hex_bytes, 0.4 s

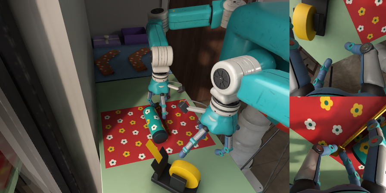R 58 495 578, 0 100 -1, -97 0 -24, 10, tips 0 -10 122, 76 0 122, 0 14 123, -76 0 122. L 179 404 313, 0 100 1, -47 -1 88, 41, tips 0 27 123, 96 0 108, 0 -27 123, -96 0 108. Camera 528, 0 62 79, 100 -1 0

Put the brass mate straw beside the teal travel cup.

7FD83A8B0800800800FF88007F380C8008008008007F07F87FE8007F6800800800800800800AC3800800800800800800800800800800800800
